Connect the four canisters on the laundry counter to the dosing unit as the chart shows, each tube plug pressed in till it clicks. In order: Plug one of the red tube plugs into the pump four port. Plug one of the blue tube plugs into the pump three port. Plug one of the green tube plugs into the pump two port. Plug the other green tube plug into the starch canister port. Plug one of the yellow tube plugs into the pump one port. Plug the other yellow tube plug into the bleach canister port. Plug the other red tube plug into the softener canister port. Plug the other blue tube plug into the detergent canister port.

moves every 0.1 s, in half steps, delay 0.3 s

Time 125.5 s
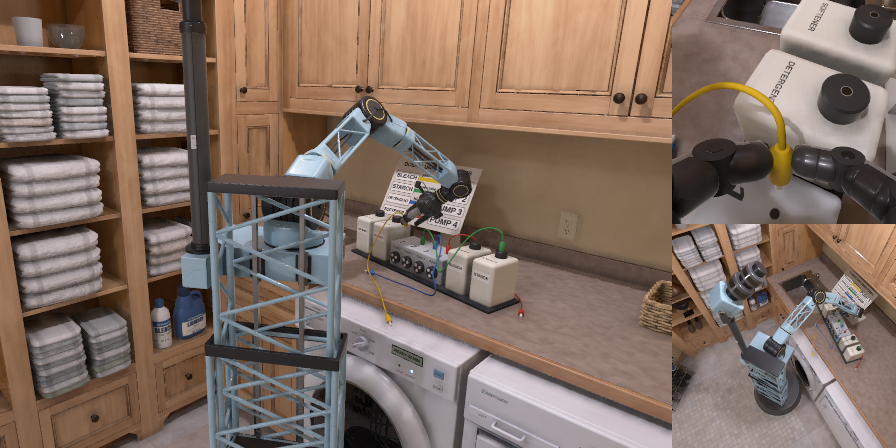C516 R571632735435564541553500585010t500481658i530594676m500514661r470594676e523529671

hold
hold
hold
hold
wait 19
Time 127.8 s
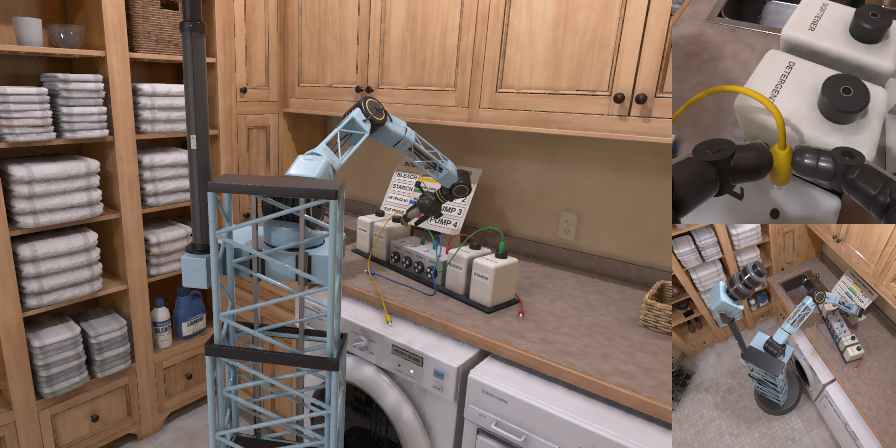C516 R571632735435564541553500585010t500481658i530594676m500514661r470594676e523529671

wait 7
R505510496499504502500
R510518492499506502500
R511522490500508500500
R510520492500508500500
R507516492500506500500
R506512494498504499500
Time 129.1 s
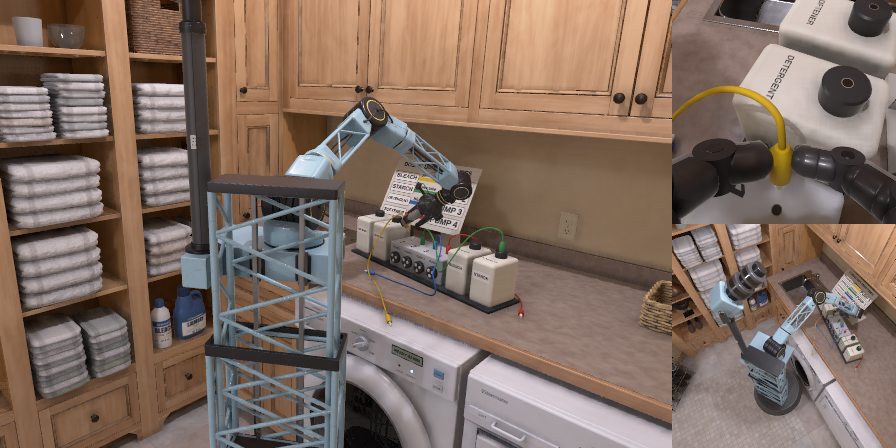C516 R573635734436564543556501583010t500481658i530594676m500514661r470594676e524530671

R504506498
hold
R500500500
hold
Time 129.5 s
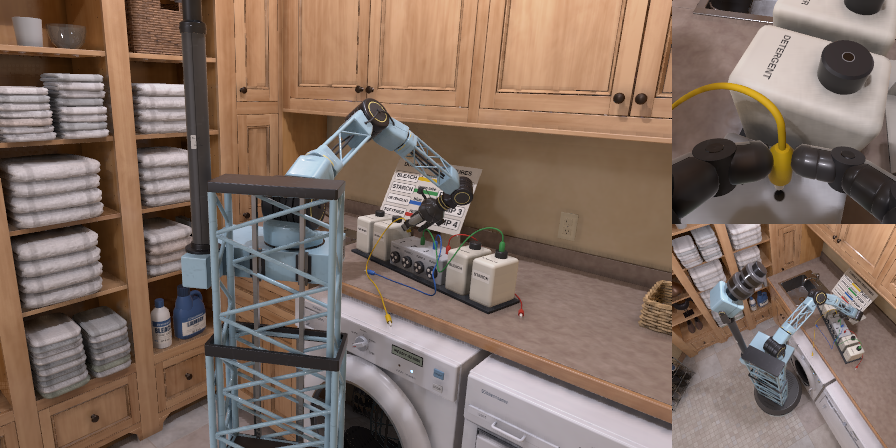C516 R574638732438564545559501580010t500481658i530594676m500514661r470594676e525531671

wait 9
R505506496503500499500
R509514494
R508516495t500508496m500487493
R504512498m500488493
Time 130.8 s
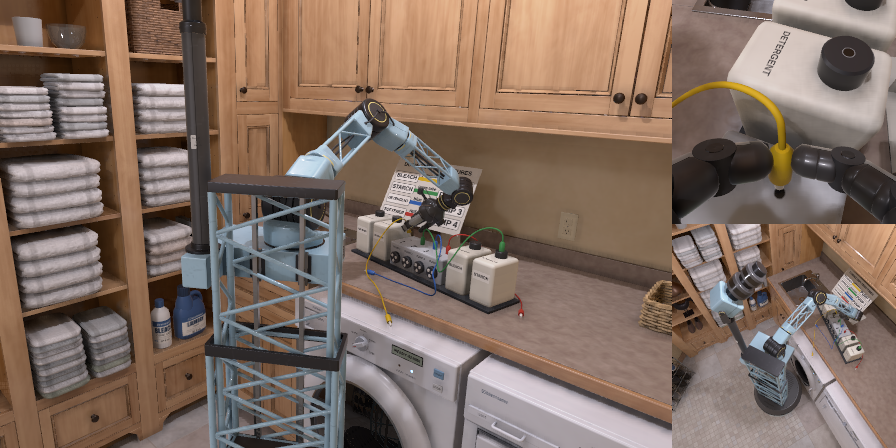C516 R574638732438564545559501581010t500481658i530594676m500514661r470594676e525531671

R498508499
R497506501
R496504502
R496504502
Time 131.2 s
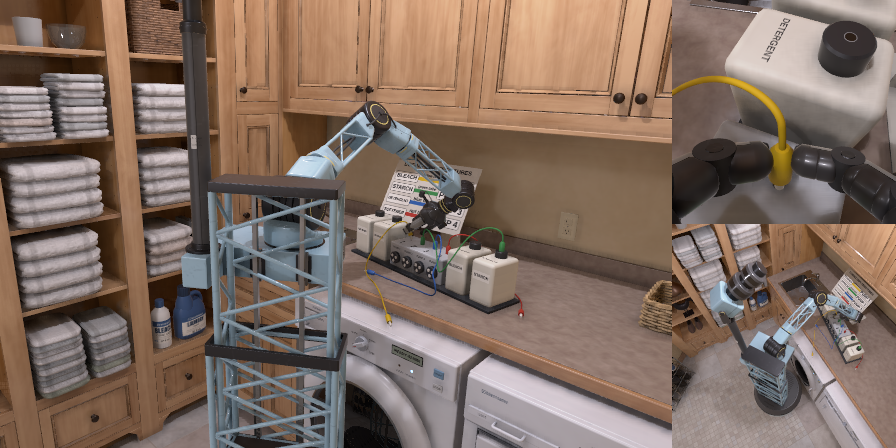C516 R576641731438564545559500581010t500481658i530594676m500514661r470594676e527533671

R495504501
R496502502
R504500498
R510500492
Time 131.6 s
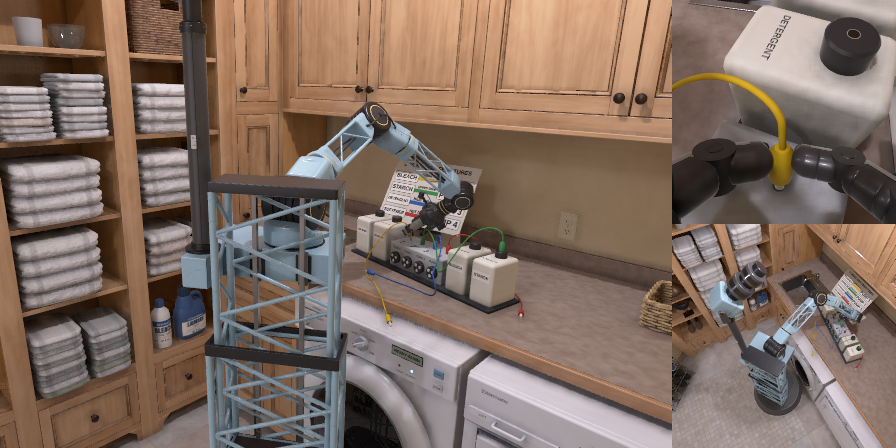C516 R575642732438564545559500581010t500481658i530594676m500514661r470594676e526533672

R510498492
R509498494
R508500495
R508500495
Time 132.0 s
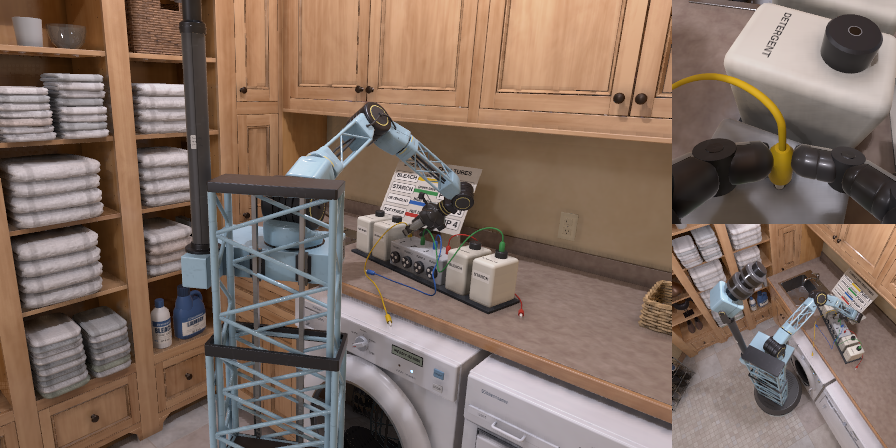C516 R576642731438564546559500581010t500481658i530594676m500514660r470594676e527533671

R508500495
R505500496m500487493
Rt500507496m500488494
R501500498
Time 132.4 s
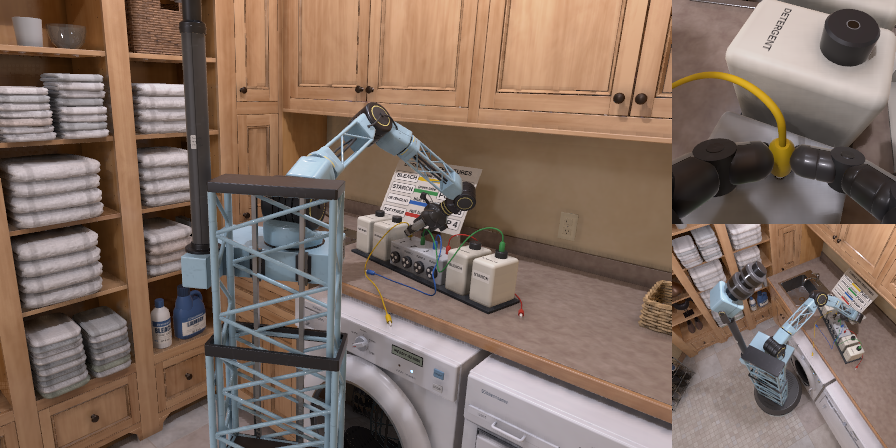C516 R577642730438564545559500581010t500481658i530594676m500514660r470594676e528534671

hold
hold
hold
R501500498500502500500
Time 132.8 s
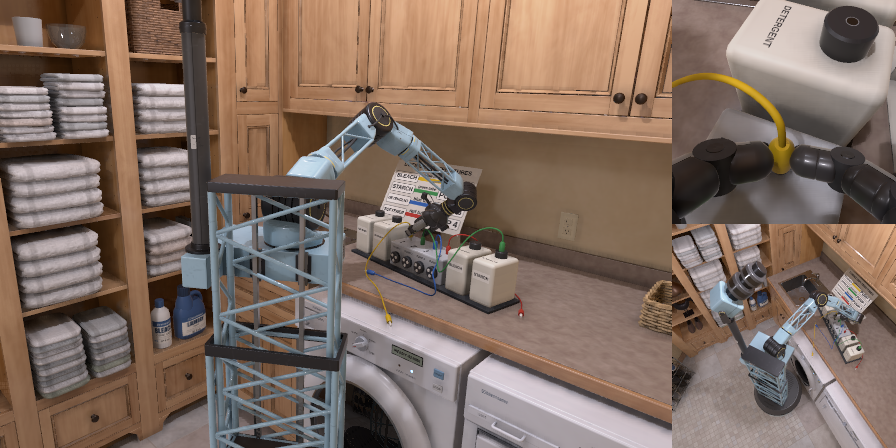C516 R578642730438564546559500581010t500481658i530594676m500514661r470594676e528534671

R504502498497504501500
Rt500508495m500487493
R504504498
R503504499
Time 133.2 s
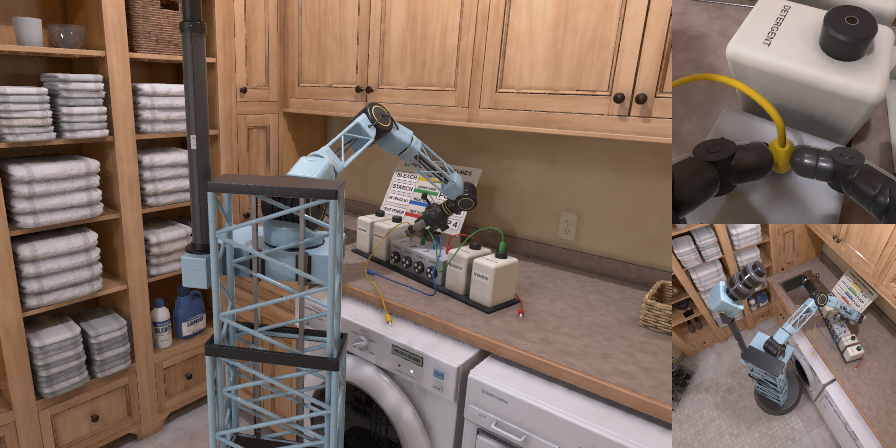C516 R578642729439564546560501580010t500481658i530594676m500514661r470594676e528534671

R501506498t500510494m500485491
R500506500t500511493m500482489
R500508500t500513493m500480488
R499512502t500514492m500478486
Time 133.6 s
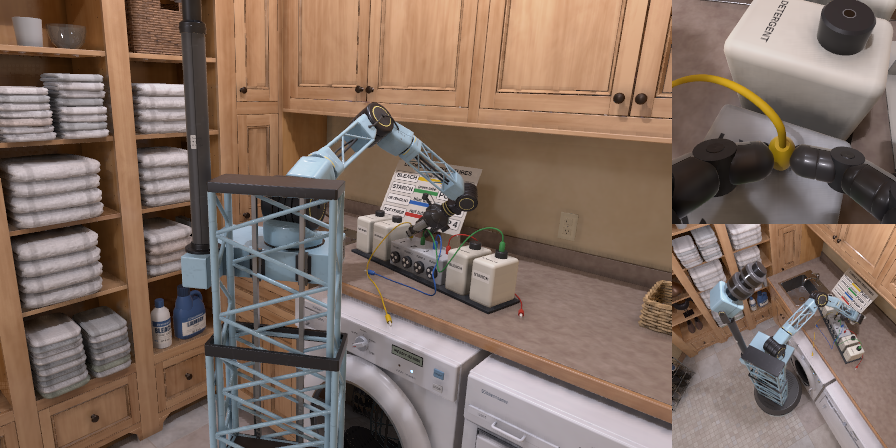C516 R579643729439564546561501580010t500481658i530594676m500514661r470594676e529534671

R499512502t500515490m500476484
R499512502
R497518501
R499522502
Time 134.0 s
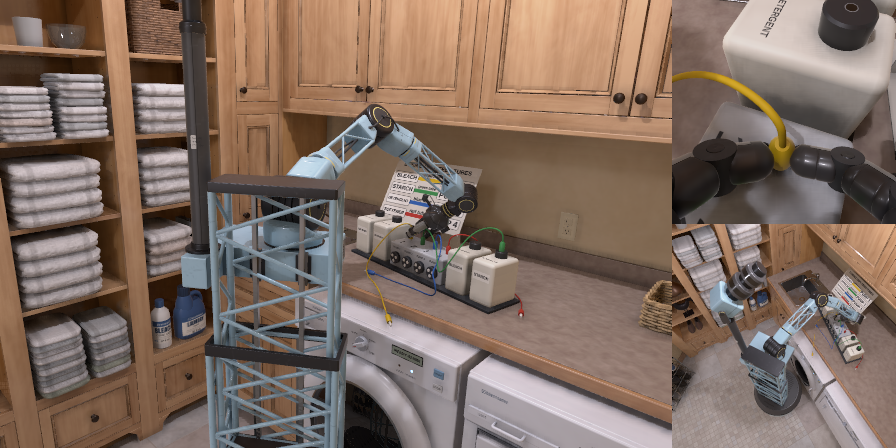C516 R579644729439564546561501580010t500481658i530594676m500514660r470594676e529535671

R499524502t500516491m500474483
R497524501
R497520501
hold
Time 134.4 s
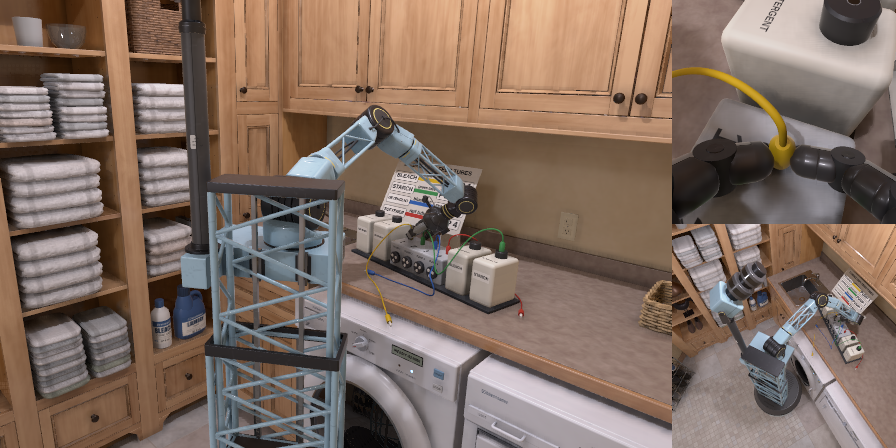C516 R579646729439564546561501579010t500481658i530594676m500514660r470594676e530536671

Rm500475484r500501500
R498506503t500511494i500508496m500482489r500508496
R499498502t500501498i500517491m500497496r500519490
R499492502t500494500i500523487m500508499r500522486
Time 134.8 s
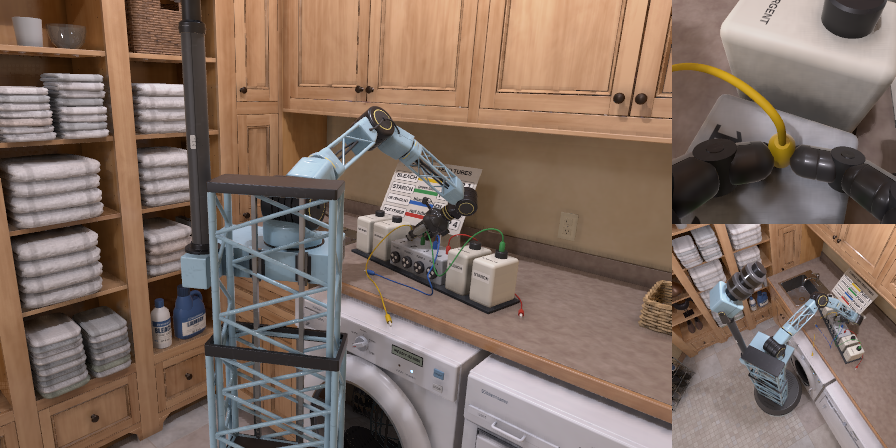C516 R579647729439564546561501579010t500481658i530594676m500514660r470595676e530537671

R499488502t500493500i500517489m500511500r500517489
R499490502t500492501i500515488m500511502r500508493
R499496502t500496500i500506495m500505501r500507494
Ri500510491r500505496
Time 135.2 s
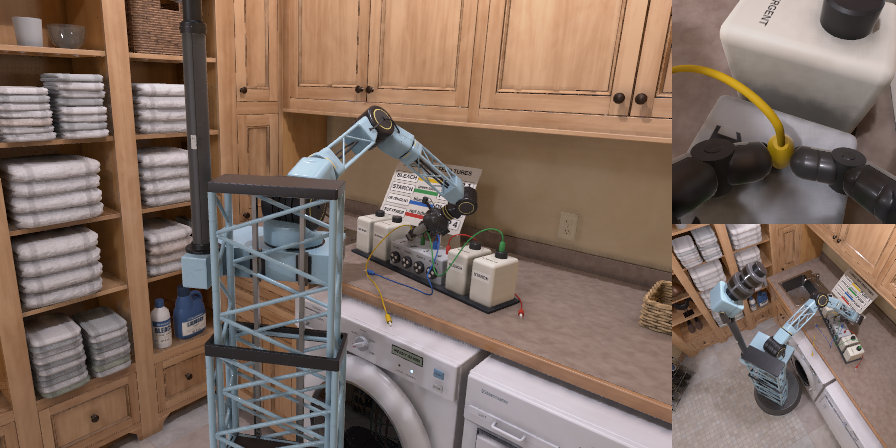C516 R579645729439564546561501579018t500477657i530617664m500519659r470615666e529536671

Ri500508493
Ri500504496r500505496
Rt500501501r500505495
R501498498m500499500r500504496
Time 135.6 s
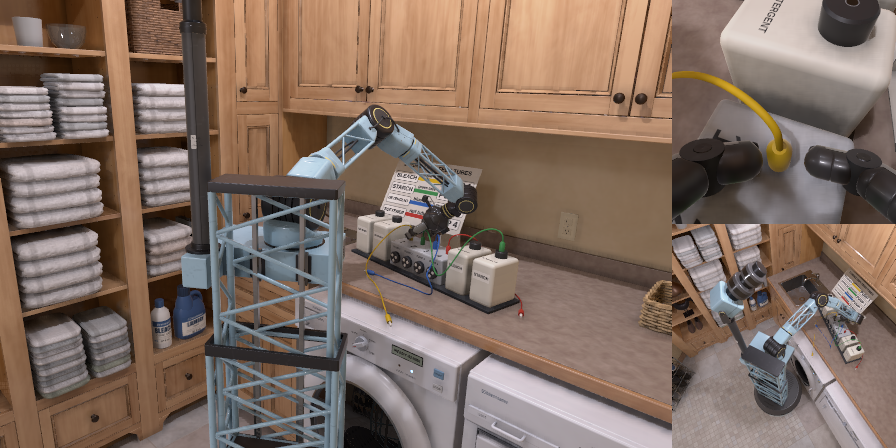C516 R579645729439564546561501579027t500473657i530623659m500524660r470619662e529535671

R506490494r500504496
R512480491t500501500
R520470486
R522464483
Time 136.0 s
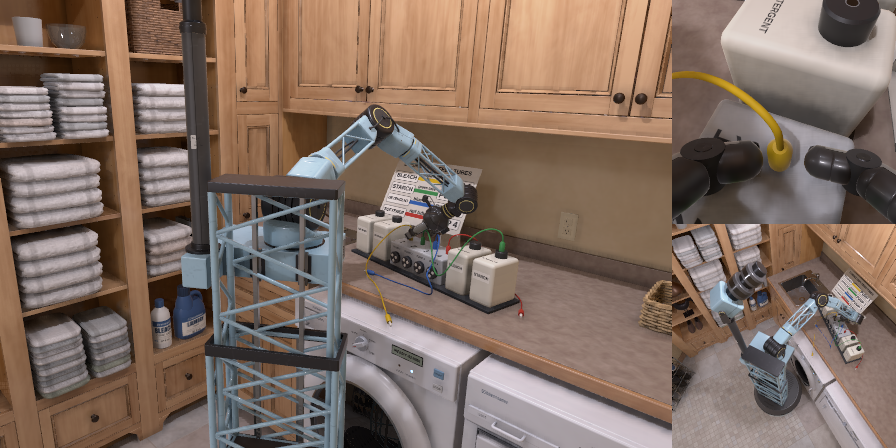C516 R579644729439564546561501579026t500474658i530625657m500523660r470620661e529535671

R520460482499492495500
R514456480496484488500r500505496e486484501
R502450473493474481500
R492448460493466477500
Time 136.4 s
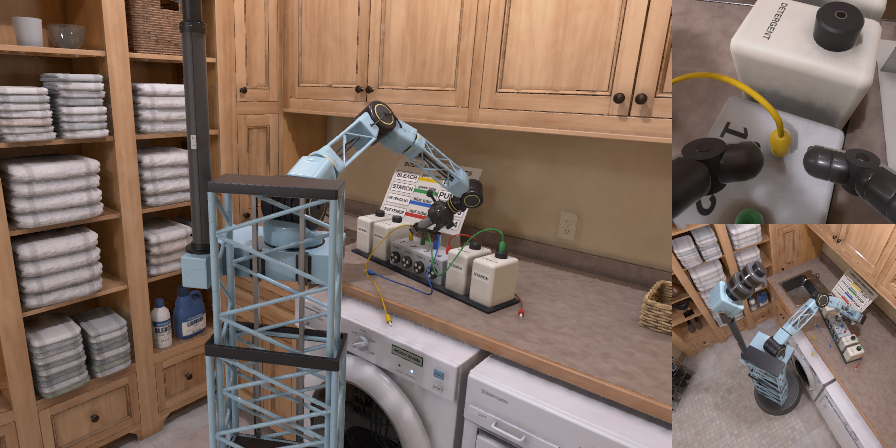C516 R583637725439565544559500581025t500474658i530625657m500523660r470621660e531531668

R479454438492458474500r500501499
R469464420492450474500
R460484408493448477500
R457500401496448479500
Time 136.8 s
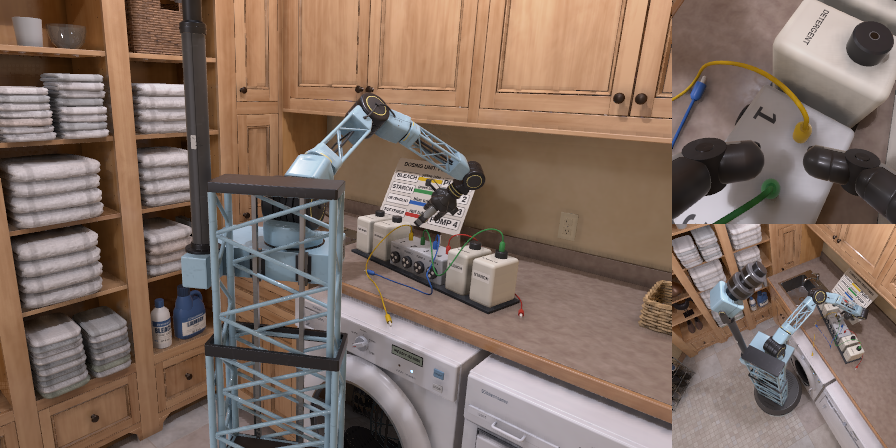C516 R582627716442577527538496592025t500475658i530625657m500523660r470625656e522523669

R457516397497448482500
R458530395499450483500
R460540396499452486500
R464546394501454487500
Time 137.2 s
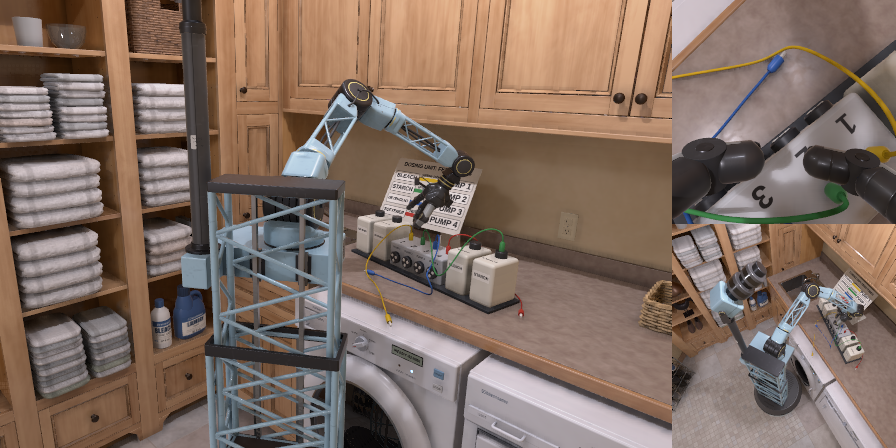C516 R573626695450586506501494600025t500475658i530625657m500523660r470625656e507514669

R466552393503456488500
R465558395503456488500e469480493
R465560399506456487500
R465562399507456488500
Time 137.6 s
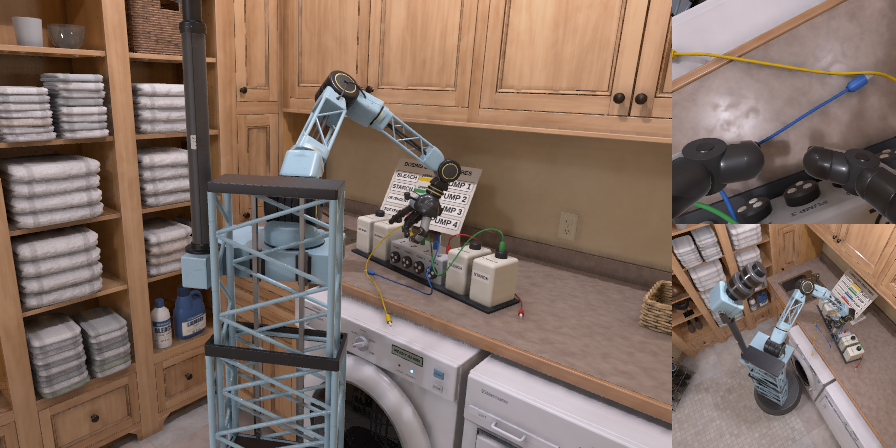C516 R565636672459591493468493594025t500475658i530625657m500523660r470625656e498509669

R466564398507456488500
R466566402507456488500
R465564407510456487500
R464564413513454487500
